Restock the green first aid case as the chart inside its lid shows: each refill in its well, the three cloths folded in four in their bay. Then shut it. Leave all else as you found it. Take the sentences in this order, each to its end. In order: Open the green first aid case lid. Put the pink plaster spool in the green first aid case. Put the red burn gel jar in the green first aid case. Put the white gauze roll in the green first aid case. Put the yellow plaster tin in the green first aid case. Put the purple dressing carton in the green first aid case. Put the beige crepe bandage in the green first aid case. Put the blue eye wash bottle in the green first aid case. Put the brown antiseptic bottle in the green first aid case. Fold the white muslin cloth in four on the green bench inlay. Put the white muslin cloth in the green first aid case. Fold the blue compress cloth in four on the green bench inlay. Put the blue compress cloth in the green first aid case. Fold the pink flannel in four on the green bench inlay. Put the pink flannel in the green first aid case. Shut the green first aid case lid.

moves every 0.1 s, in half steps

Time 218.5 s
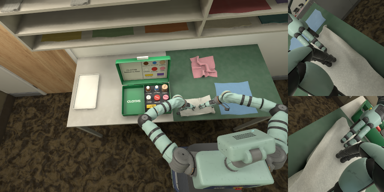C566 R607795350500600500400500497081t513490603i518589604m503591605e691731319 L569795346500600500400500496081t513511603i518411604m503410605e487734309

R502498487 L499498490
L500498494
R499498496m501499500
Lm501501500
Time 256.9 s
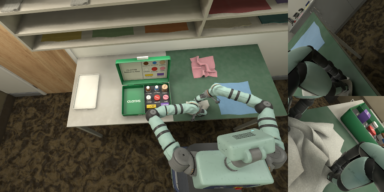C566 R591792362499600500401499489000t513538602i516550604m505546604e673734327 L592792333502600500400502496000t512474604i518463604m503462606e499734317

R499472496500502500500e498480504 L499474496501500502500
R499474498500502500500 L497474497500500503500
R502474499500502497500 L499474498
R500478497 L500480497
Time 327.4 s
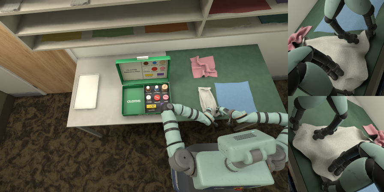C566 R628795337494600499450498587019t513521605i518550605m504554605e711729301 L606795337506600500456502410029t513490605i518450606m503447605e522728326

R497500503i500495500m500495500 L500502503i500506500m500505500
Rt500507499i500494500m500495500 Li500506500m500505500
Rt500506500i500494500m500495500 L500502500i500506499m500505500
Ri500494499m500495500 Li500507498m500505500
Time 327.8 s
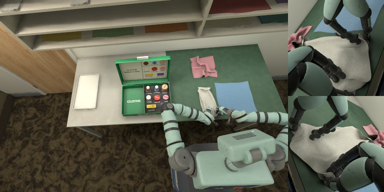C566 R628795338494600500450498587006t513529605i518545606m504549605e711729302 L606795337506600500456502410024t513491605i518456606m503452605e522728326

Rt500505500i500493498m500495500 Lm500505500
Rt500506500m500495500 Lm500505500
R499500498t500507500m500495500 Lm500505500
Rm500500499 Lm500505500
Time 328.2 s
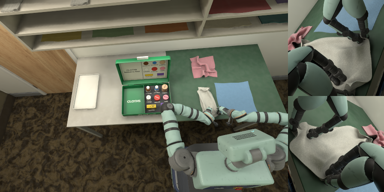C566 R628795338494600500450497587000t513531606i519541605m503545606e711729302 L606795337506600500456502410018t513490605i518461604m503458605e522728326

Rt501509497i499496498m500497498 Lt500491499i500498501m500499500
Rt501514495i498492497m500496498 Lt500486498i499501499m500500499
Rt502521491i497487494m500493498 Lt501477496i499507497m500503498
Rt504530485i497481490m501491496 Lt503469492i498514493m501507496
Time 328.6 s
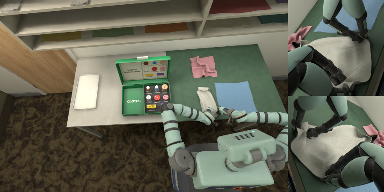C566 R628795338494600499450498587000t512532606i518540605m503542605e711729302 L606795337506600500456502410007t513482604i517463603m503460604e522728326

Rt504533483i496480489m501491495 Lt503469489i498515492m501509496
Rm501491495 Li497515491m501508496
Lt503473489i497516490m500508497
Lt503472489
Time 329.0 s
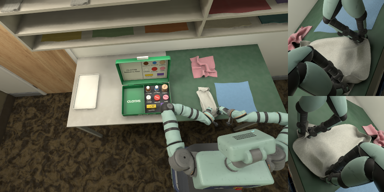C566 R628795338494600499450498587000t513533605i518540605m506542605e711729302 L606795337506600500456502410000t513476604i517464603m504465603e522729326

Lt503471488
Lm501507496
Lt503471488
hold
R499498498 L499496498
R499492498 L497492500t503471488
R500486497 L496486498
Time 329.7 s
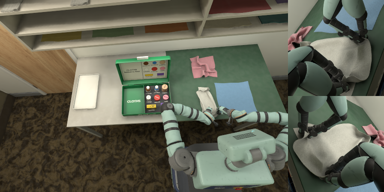C566 R628795338494600499450498587000t513533605i518540605m506542605e711729302 L606795337506600500456502410000t514475604i518463604m504465604e522728326

R500480497 L497480497
R500478497 L497478497
R500478497 L496476498
R500478497 L496476498e498478501
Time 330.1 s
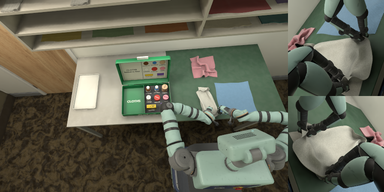C566 R628791338494600500450498587000t513533605i518539605m506542605e712726301 L605791337506600500456503410000t514475604i518463604m504465604e521725326

R500478497 L496478498
R502480499 L497482497
R499486498 L497486497
R499490498 L496490498
